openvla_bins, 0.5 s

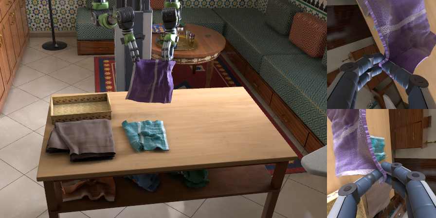R -144 -254 1810, 28 92 -26, 15 -31 -94, 0, tips 0 -6 147, 12 7 148, -12 7 148. L 18 -257 1831, -17 93 -32, 37 36 86, 0, tips 0 9 146, 12 -5 148, -12 -5 147. Base. Camera 1036, 5 -85 -52

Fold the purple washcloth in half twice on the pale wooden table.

132 128 128 128 128 129 1 128 128 128 128 128 128 128 128 128 132 128 129 128 128 129 0 128 128 128 128 128 128 128 128 128 128 129 128
